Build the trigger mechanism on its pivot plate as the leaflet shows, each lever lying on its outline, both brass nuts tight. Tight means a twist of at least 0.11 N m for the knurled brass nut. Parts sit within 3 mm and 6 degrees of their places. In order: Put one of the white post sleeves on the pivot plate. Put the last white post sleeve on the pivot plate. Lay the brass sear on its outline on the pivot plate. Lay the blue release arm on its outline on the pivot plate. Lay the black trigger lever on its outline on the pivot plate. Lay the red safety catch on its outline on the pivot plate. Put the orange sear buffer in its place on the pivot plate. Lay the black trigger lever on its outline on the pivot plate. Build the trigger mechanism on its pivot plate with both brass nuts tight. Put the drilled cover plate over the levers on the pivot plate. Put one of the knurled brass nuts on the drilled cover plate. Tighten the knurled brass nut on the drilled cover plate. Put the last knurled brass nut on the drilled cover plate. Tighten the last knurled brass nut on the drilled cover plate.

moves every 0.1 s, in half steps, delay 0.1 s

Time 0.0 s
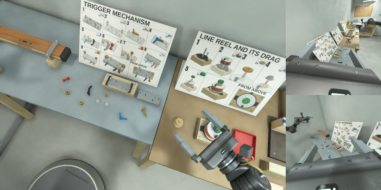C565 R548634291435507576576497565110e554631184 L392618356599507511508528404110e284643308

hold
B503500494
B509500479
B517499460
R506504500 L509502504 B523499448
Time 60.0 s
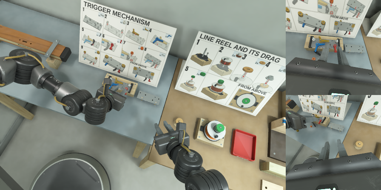C565 R533675300477564573595500530025e564609192 L489691343543562566583500445027e395653348

L430542501500566500500e334524523
L451538499500548500500e380516508
L473532497500528500500
L490524498
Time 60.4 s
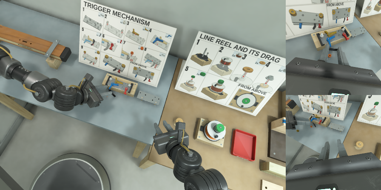C565 R532675301477564573595500530025e564609192 L477698344565562544556500417027e371656352

L498520499
L500512500
hold
L498502499
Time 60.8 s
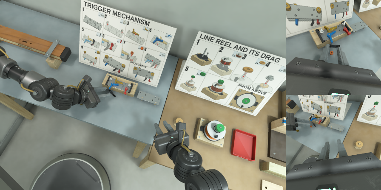C565 R533675300477564573595500530025e564609192 L477702343566562542554500416027e370656351

L500502500
hold
hold
hold
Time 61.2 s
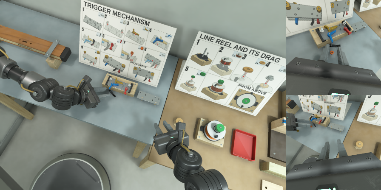C565 R533675300477564573595500530025e564609192 L476702343566562542554500416027e370656351

hold
L498504499
L500510500
L500518500
L500522500
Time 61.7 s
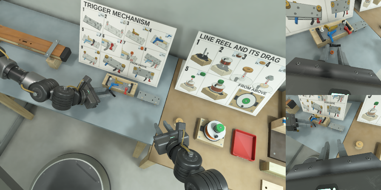C565 R533675300477564573595500530025e564609192 L476704344566562542554501416027e370657351

L500520500
L499514502
hold
hold
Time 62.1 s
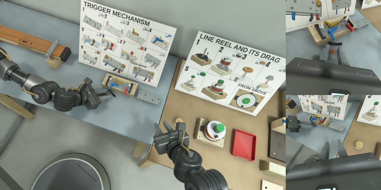C565 R533675300477564573595500530025e564609192 L476707344566562542554500416027e370657350

L500500500
L500500500500500500473
hold
hold
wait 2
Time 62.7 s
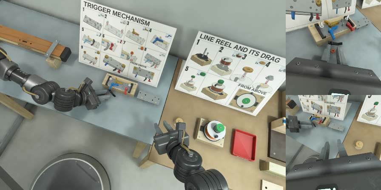C565 R533675300477564573595500530025e564609192 L476707344566562542554500416012e370657350

hold
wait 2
L500488500
L500472500500502500500
L504446502500506500500
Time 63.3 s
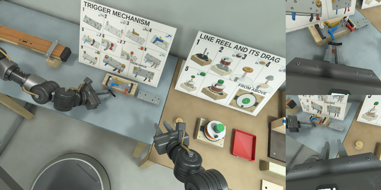C565 R533675300477564573595500530025e564609192 L477703344566562542553501415011e370657351

L513426505500512500500
L531422513500528500500e502458531
L547430522500546500500e513438542
L561456530497562501500
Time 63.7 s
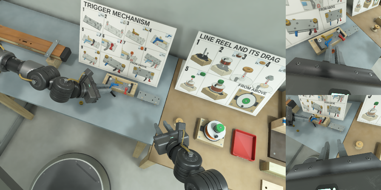C565 R533675300477564573595500530025e564609192 L482690346573561530537501407011e370649357

L569484531497570503500
L568500533499572502500
L564508529500566500500
L545512521500548500500
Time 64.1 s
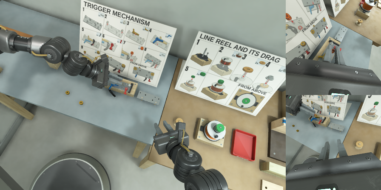C565 R533675301477564573595500530025e564609192 L496689352578562493491501400012e379638362

L527516514498528499500
L510518507500512500500
L503516503
L500510500
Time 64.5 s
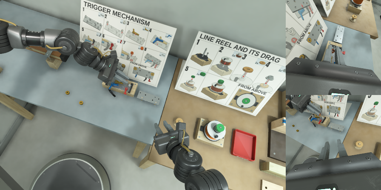C565 R533675300477564573595500530025e564609192 L499692354576562483478500402012e385637362

L498508499
hold
L500502500
hold
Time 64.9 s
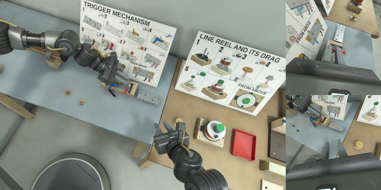C565 R533675300477564573595500530025e564609192 L499693354576562483478500402012e385637362

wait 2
L500502500
L503504499
L503506499
L501506498
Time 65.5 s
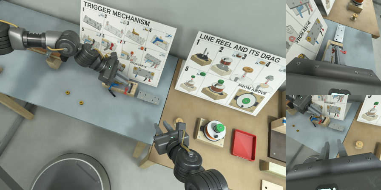C565 R533675300477564573595500530025e564609192 L500694354576562483478500402012e385638361

hold
L500504500
hold
L500504500
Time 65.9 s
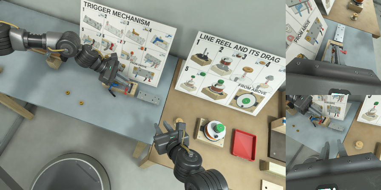C565 R533675300477564573595500530025e564609192 L500695354576562483478500402012e386638361

hold
L500504500
hold
L500506500
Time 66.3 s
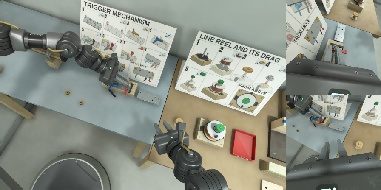C565 R533675300477564573595500530025e564609192 L500695354576562483478500402012e386638361

L500506500
L500506500
L500504500
L500504500
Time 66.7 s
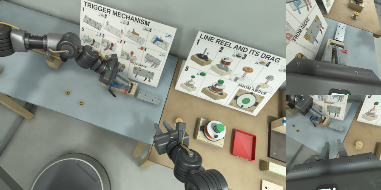C565 R533675300477564573595500530025e564609192 L500697354576562483478500402012e386639360

hold
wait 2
L500500500500500500514
L500500500500500500504
hold
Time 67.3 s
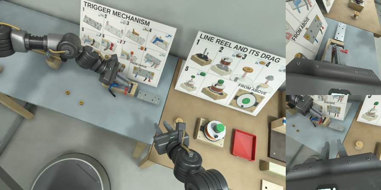C565 R533675300477564573595500530025e564609192 L500697354576562483478500402014e386639360

hold
hold
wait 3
R490504509500498500500 L498488499
R479508519500494500489 L496474500
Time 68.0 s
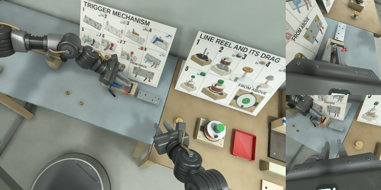C565 R533675301477564573595500530025e564610193 L500697354576562483478500402016e386639361

R459516535500490500500 L485454505500494500500
R441522551500486500500 L468440508500488500511
R425528564500482500500 L443440513500478500500
R418530570500480500500e487524599 L421450519500470500500
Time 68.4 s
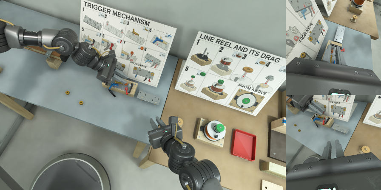C565 R524679309471564571593500538014e563614206 L496687355577562488484501401016e377635364

R413530572500480500500 L405466521499464502500
R415530573500480500500 L404472522499464502500
R416532571500480500500 L404480522499464502500
R418532570500480500500 L406484521499464502500
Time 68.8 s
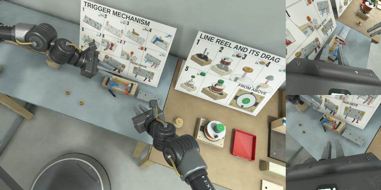C565 R507685323461564566586500551014e558619227 L477680359577563507509500400027e358633365

R418534570500480500500 L406486521499462502500
R418536570500480500500 L405486521499462502500
R425540564501482498500 L411486521500466500500
R436542553501484498500 L421488519500470500500
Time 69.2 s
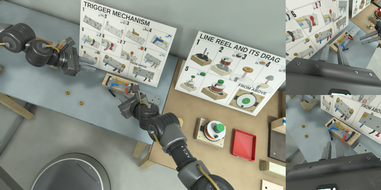C565 R490693338452564560578501562014e548625246 L458677364572564526534500406027e343630363

R459538535500490500500 L444492513499478502500
R480530517 L466494508499486502500
R496522505 L486498503
R500516500
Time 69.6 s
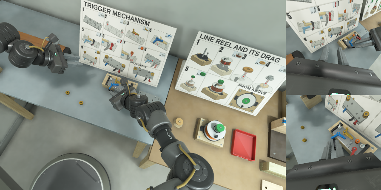C565 R483700344448565556574501567014e542630252 L447675366568564536547500412027e337628362

R500508500 L501500498
R500506500
hold
R500502500
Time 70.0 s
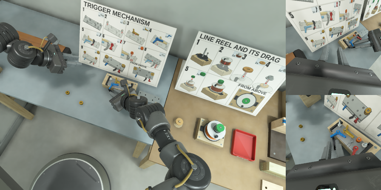C565 R483702344449564557574500567014e541631252 L447675366568564536547500412027e337628362

hold
R500500500500498500500
hold
hold
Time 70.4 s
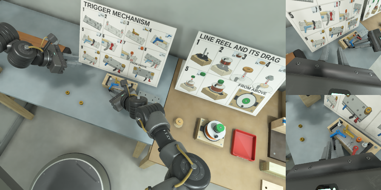C565 R483702344448564556574500568014e541630252 L447675366568564536547500412027e337628362

hold
R500504500
R498508499
R499518497
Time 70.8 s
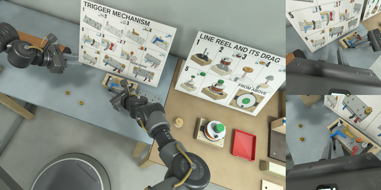C565 R483703344448564556574500568014e541631253 L447675366568564536547500412027e337628362

R501522498
R500520500
R500514500
hold
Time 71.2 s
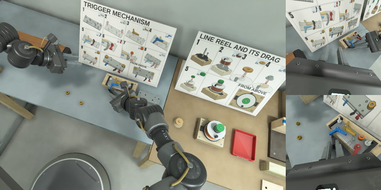C565 R483707344448564556574501568014e539633253 L447675366568564536547500412027e337628362

hold
hold
R500500500500500500485
hold
hold
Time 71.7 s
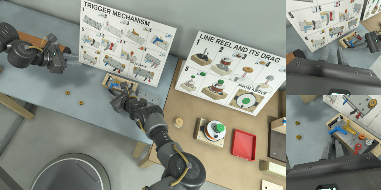C565 R483707344448564556574500568007e539633253 L447675366568564536547500412027e337628362

hold
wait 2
R502496496
R501494492500502500500
R502490486500508500500e515494485
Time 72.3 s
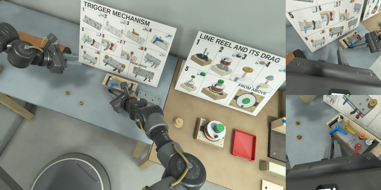C565 R483706344448565556574500567006e540633252 L447675366568564536547500412027e337628362

R499492476500516500500e520498474
R502494470502522501500
R501498466502526501500
R501500466500526500500
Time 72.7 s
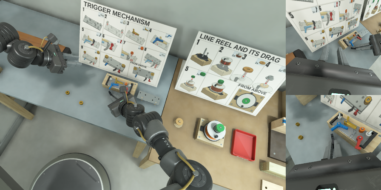C565 R483705337458564564584500554006e544634245 L447675366568564536547500412027e337628362

R502504470500522500500
R502506479500514500500
R501508487500508500500
R500506496
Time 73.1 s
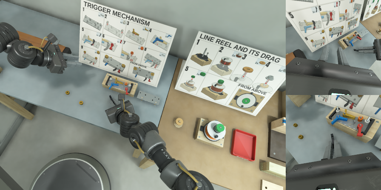C565 R483706334464564568588500547006e545637241 L447675366568564536547500412027e337628362

R499504497500500500517
R500502500
hold
hold
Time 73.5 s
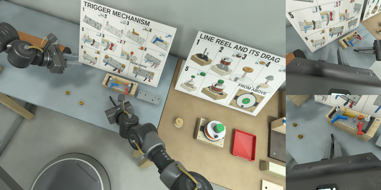C565 R483707333464564568589500546022e545638241 L447675366568564536547500412027e337628362

hold
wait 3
R494500504
R490500509
R486500512
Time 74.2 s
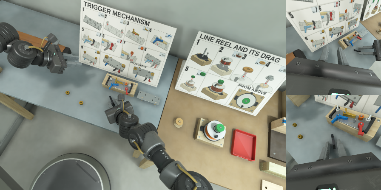C565 R482707335464564568588500547023e544638241 L447675366568564536547500412027e337628362

R486500513
R487498510
R490496502
R492496499
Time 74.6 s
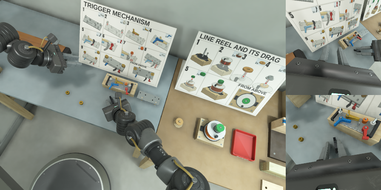C565 R480707336464564568588500547023e543638244 L447675366568564536547500412027e337628362

R493496497
R493494497
R493494497
R494494498
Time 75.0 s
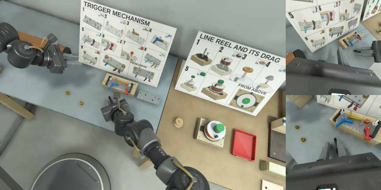C565 R478706335464564568588500547024e543638244 L447675366568564536547500412027e337628362

R495494496
R495492496
R497490497
R503488497
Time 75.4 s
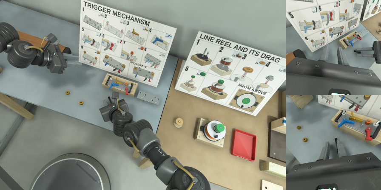C565 R477704335464564568589500547023e543638244 L447675366568564536547500412027e337628362

R510486498
R512488498
R510492498
R505496498
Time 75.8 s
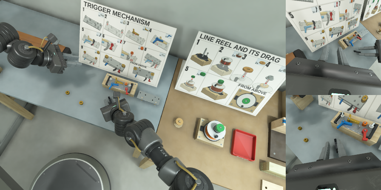C565 R479702334464564568589500547023e545636243 L447675366568564536547500412027e337628362

R503498499
hold
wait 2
R509496493500504500500 L507502494498500504500
R521490487500508500500 L514506488494500508536
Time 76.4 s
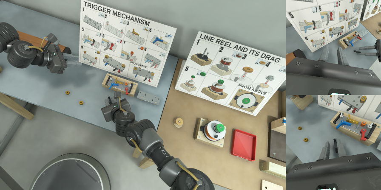C565 R480702334464564568589500546023e545636242 L447675366568564536547500412027e338628363

R541480474500516500500 L526512479491500516500
R561472463500522500500 L537518468488500523500
R577464452500528500500 L547520461486500529500e638462532
R585460447500530500500 L550522458483500534500
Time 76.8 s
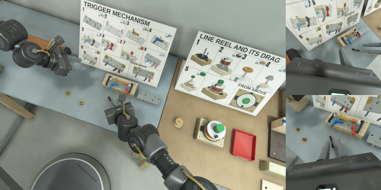C565 R489697328473564572594500535023e551633232 L453678361560574531546499411053e358624368

R588456446500532500500 L551522456483500536500e655446513
R585456447500532500500 L552524455483498536500e651438503
R585458447500532500500 L549524456483498536500e643432491
R587458448500532500500 L549526456483500536500e637434478
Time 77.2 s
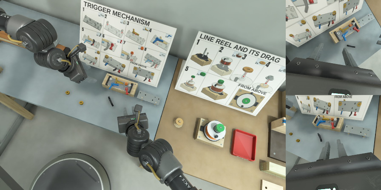C565 R509688316492564576599500511023e558627217 L464684351537591520547500412063e387613369

R586458445500532500500 L549526456481500535500e627444467
R585458447500532500500 L552530455482500533500e623454456
R579460451500530500500 L550534454482500533500e621468445
R571466456500526500500 L549540456482502533500e614480435
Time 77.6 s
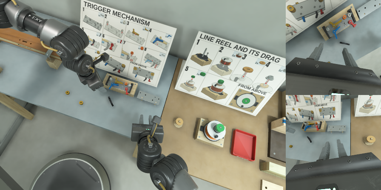C565 R524680307506564576600500491023e562619203 L473689343517598509547500412063e413603361

R551474467500520500500 L545546460483500530500e606494430
R532484481498514499500 L538552466487500525500e596510427
R514492493 L525544478493500517500e560516445
L511534489e530510469
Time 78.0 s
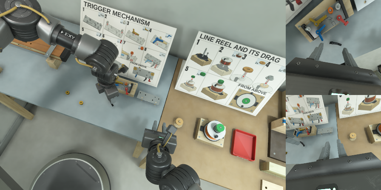C565 R534675301516564575598500479023e563615199 L482699336497600499547500412063e431604347

L501524498
L497516501500500500500
L498510499
L500506500
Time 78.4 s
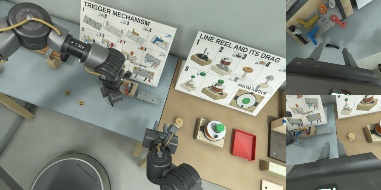C565 R534675301516565574598500478023e563615199 L483703335495600498547500412063e433606345

hold
L500502500
hold
hold
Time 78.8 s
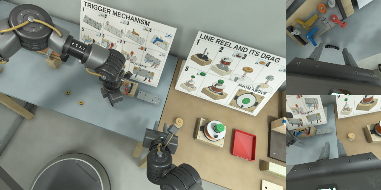C565 R534675301516565574598500478023e563615199 L483704335495600498547500412063e433606345

hold
L499504502
L499508502
L499516502
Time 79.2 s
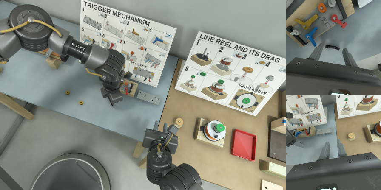C565 R534675301516565574598500478023e563615199 L483705335495600498547500412063e433607345

L499522502
L498522499
L500514500
L500506500
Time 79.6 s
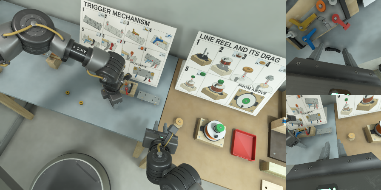C565 R534675301516565574598500478023e563615199 L483709336495600498547500412063e433609344

hold
hold
L500500500500500500460
L500500500500500500460
L500500500500500500460
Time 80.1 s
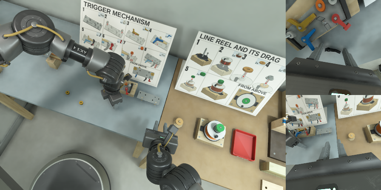C565 R534675301516565574598500478023e563615199 L483709336495600498547500412051e433610344

L500500500500500500490
L500500500500500500490
L498500499500500500490
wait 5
L501490498502504496500
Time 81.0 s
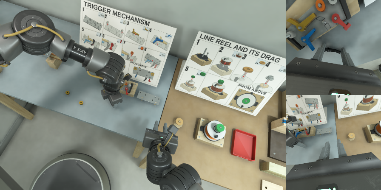C565 R534675301516565574598500478023e563615199 L482709335495600498547500412050e433610344

L502482494504508491500
L504478491509518480500
L503482488513530469500
L502484486514540456500
